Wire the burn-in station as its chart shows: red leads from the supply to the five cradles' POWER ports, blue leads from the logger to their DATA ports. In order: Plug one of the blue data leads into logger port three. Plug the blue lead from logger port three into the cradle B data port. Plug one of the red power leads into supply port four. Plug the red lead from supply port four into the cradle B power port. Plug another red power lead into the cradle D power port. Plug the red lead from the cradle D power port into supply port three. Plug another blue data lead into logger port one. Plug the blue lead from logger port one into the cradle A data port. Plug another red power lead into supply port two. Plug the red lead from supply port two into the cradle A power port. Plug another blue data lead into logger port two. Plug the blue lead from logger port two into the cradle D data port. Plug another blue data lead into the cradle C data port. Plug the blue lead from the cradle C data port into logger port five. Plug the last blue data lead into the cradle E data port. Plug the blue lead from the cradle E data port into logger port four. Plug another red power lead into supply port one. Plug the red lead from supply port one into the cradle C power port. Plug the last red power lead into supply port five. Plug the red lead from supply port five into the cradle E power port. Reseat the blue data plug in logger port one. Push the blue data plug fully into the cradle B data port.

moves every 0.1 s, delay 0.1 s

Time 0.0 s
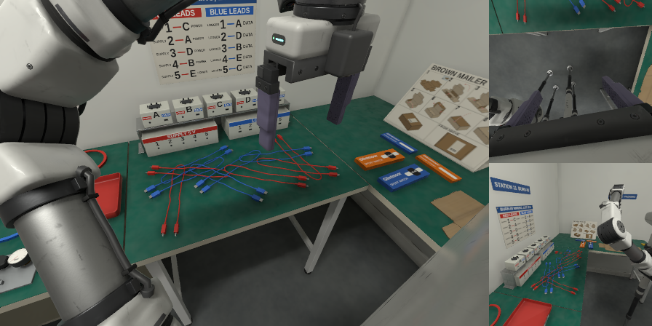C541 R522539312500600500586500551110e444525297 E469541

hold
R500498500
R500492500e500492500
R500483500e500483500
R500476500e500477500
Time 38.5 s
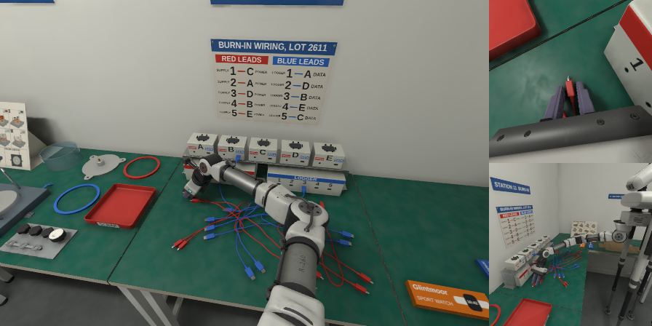C539 R444663403449584521538500592023e537605326 E507539

hold
hold
hold
R499495498
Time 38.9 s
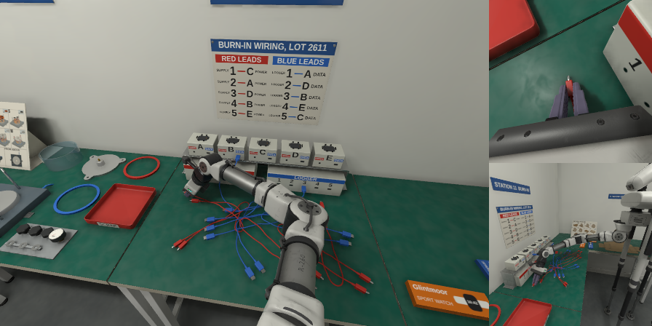C539 R444663403450584521538500592011e536605326 E507539

R499482497
R499465496
R499452494e510474502
R501446492500502500500e511470502
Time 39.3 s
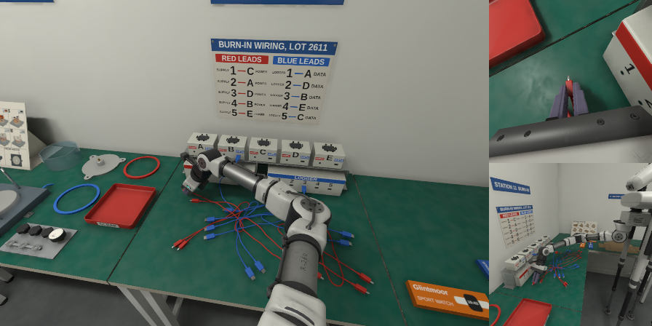C539 R444656402450584521538500592011e538602326 E507539

R504443491500505500500e513469500
R512445490500512500500e521469494
R523450490500522500500e526468490
R533463491500531500500e530471485
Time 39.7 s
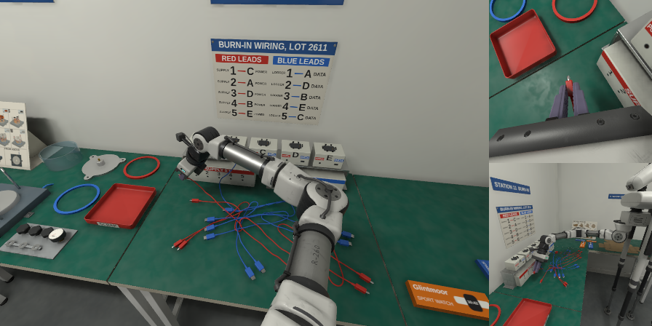C539 R446633398452584526547500588011e544589326 E507539

R539480492499536500500e528477484
R542494494499539501500e523481485
R542500494499540501500
R543502496500540500500
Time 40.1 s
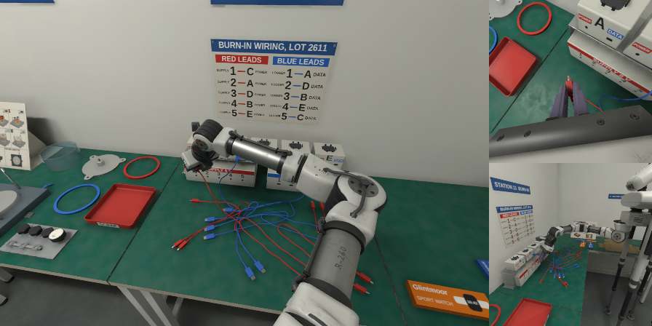C539 R462622395470584546583500555011e556579320 E507539

R544506499500540500500
R541515508499537500500e500499500
R534528521499530500500
R523537529500519500500
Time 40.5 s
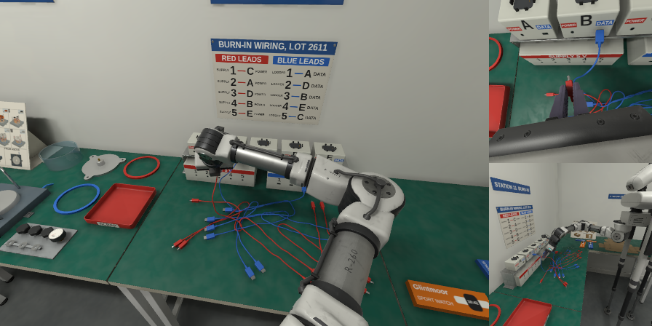C539 R480625395499584555600500502011e559576317 E507539

R513542530500509500500e487521509
R505542524e490520506
R501542515e492520504
R499539508e493521503
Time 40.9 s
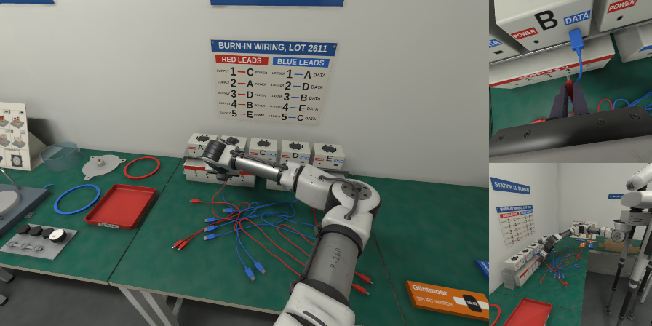C539 R487642406509584554599500484011e554585321 E507539

R500531504e496515501
R500520501e498510500
R499509499
hold
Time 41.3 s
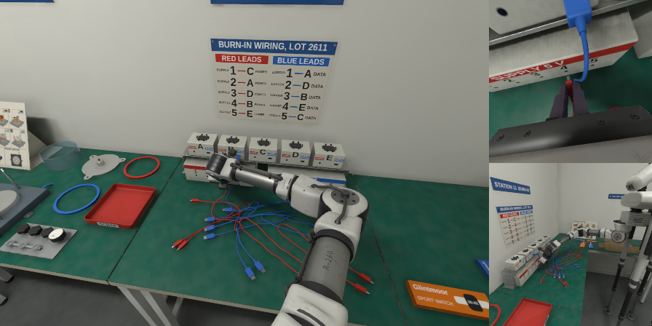C539 R487655409508584554599500484011e552591321 E507539

R500500500
hold
R500500503
R500500507
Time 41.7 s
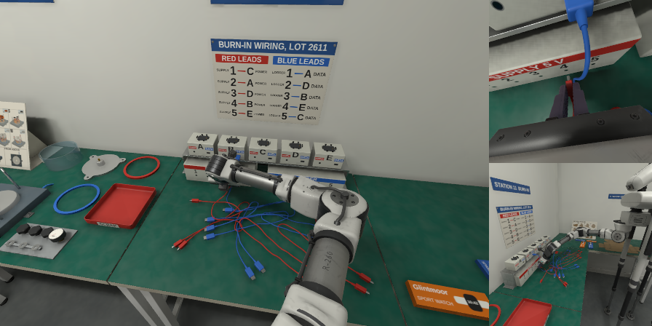C539 R487655409508584554599500485011e552591321 E507539

R500500510500499500500
R501500511
R502500511
R502501512
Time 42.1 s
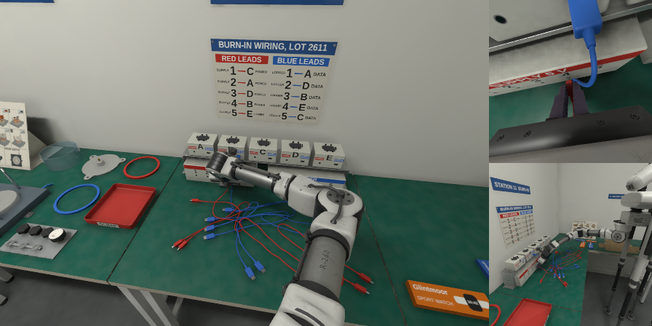C539 R487655412508584554599500485011e550592322 E507539

R502502512
R502502510502500500500
hold
hold
R501502509
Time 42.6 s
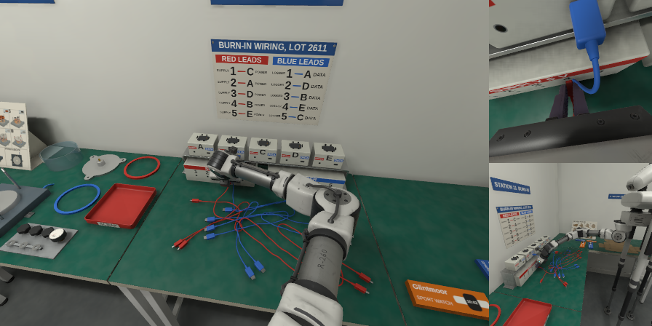C539 R487655414508584553599500485011e549592323 E507539

R502502511
hold
hold
R501501505
R500501500
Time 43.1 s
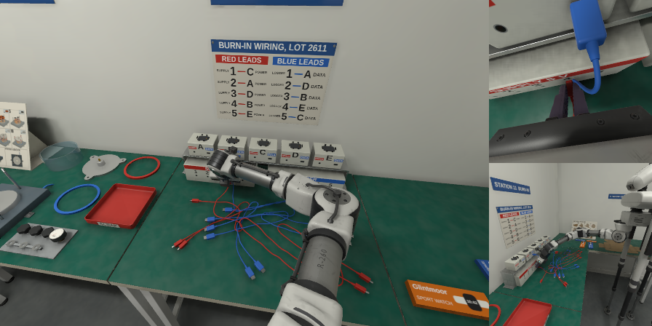C539 R487655414508585553599500485011e549592324 E507539

R500500499
R500500499
hold
hold
R500500499500500500512
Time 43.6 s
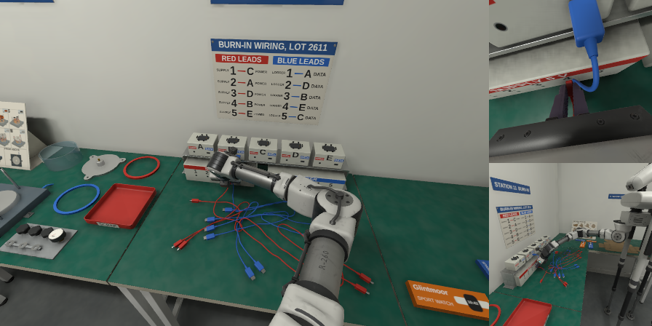C539 R487655414508583555599500485011e550592322 E507539

hold
hold
hold
hold
hold
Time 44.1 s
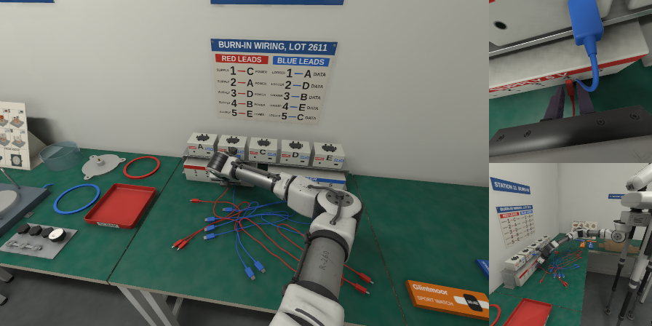C539 R487655413508583555599500485023e550593322 E507539

R500495496e502493500
R499485488
R497473479
R496464472
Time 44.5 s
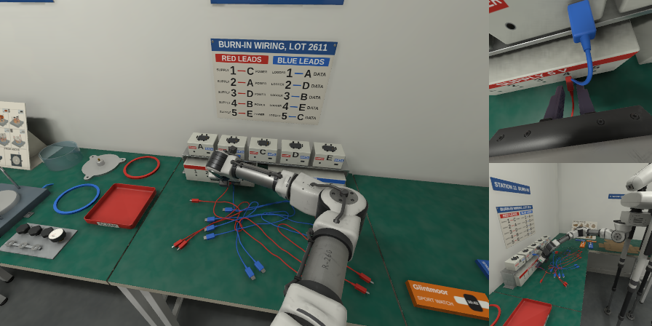C539 R487653411508583555599500485023e551590322 E507539

R493459468500496500500e516475491
R489456466500490500500
R482461469499480499500
R476472477499468499500
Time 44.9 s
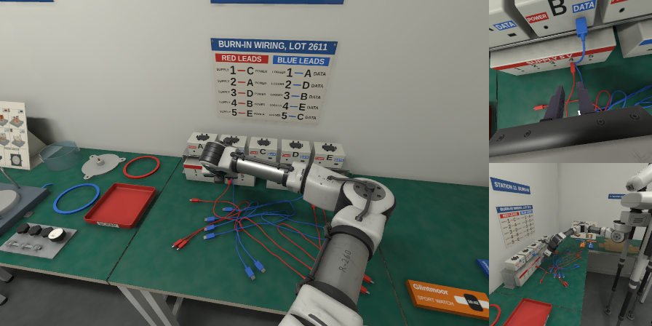C539 R484636398504583555600500492023e558581318 E507539

R473484486500461500500
R472492493500459501500e509501494
R472497498500459500500e502503499
R473499499500459500500e496507504
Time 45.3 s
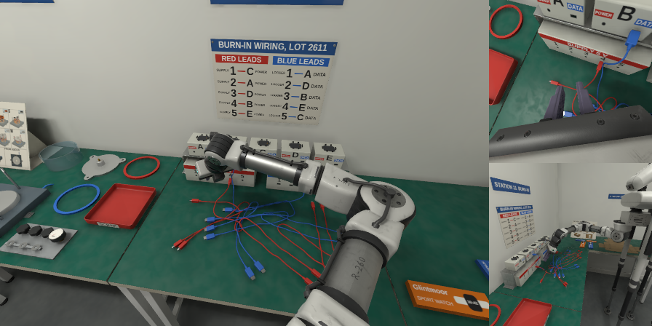C539 R472628391474584548588500548023e563580314 E507539

R473502499500459500500e490516508
R474503499500459500500e484519512
R474514500501459500500e478522515
R475530502501461500500e470529518
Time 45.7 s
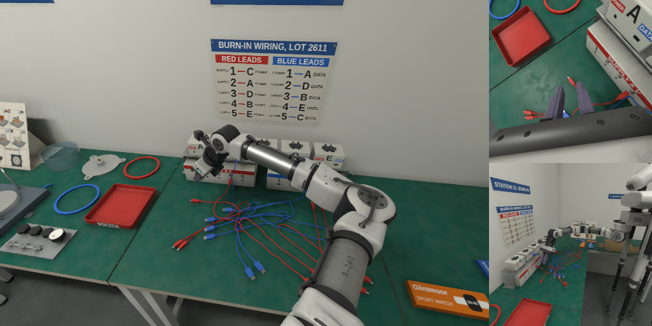C539 R461629391452584524546500589023e559584317 E507539

R480543505501469500500e470531515
R488551505500481500500e476530509
R496548505500491500500e485525503
R500537504e492518500
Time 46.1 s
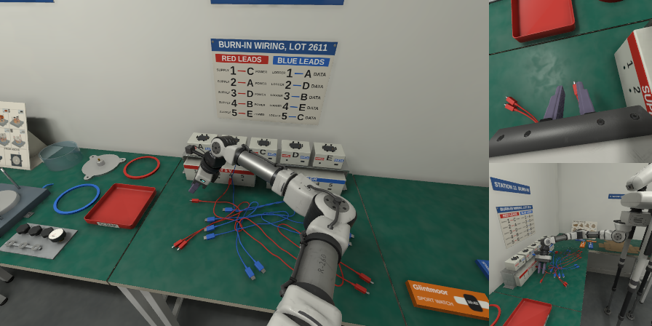C539 R454645392446584505510501599023e547596323 E507539

R500523503501499500500
hold
R501502501
hold
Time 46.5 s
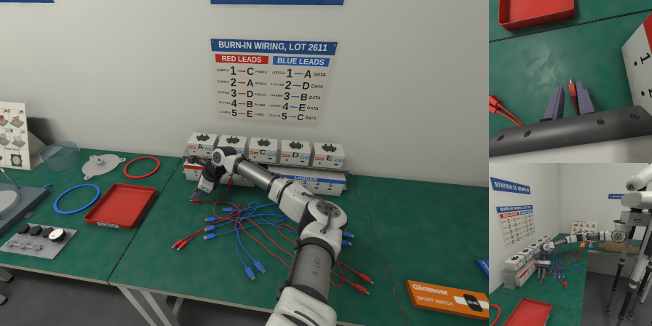C539 R454656393445584504507500600023e545602323 E507539

hold
R500509500
R500518500
R500521500
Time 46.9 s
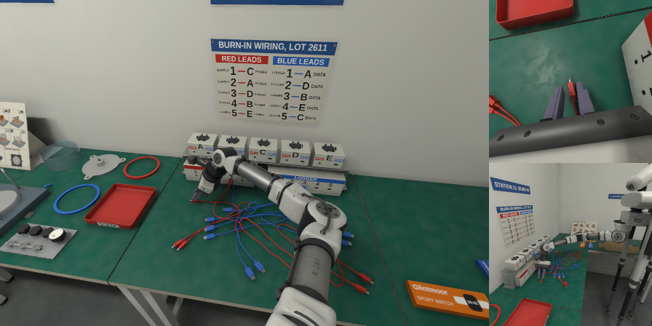C539 R454658394446584504507500600023e545603323 E507539

R500516500
R500509500
hold
hold
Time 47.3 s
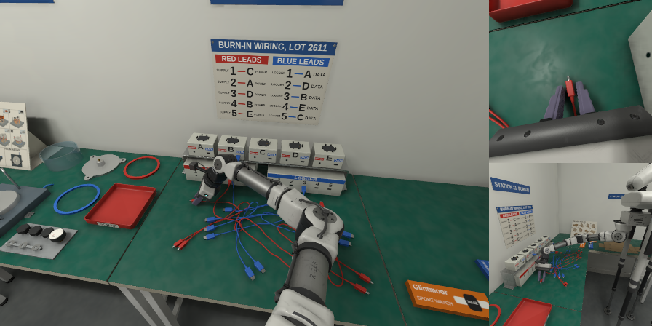C539 R454663394445584504507500600023e544607323 E507539

R500503500500500499477
hold
hold
hold
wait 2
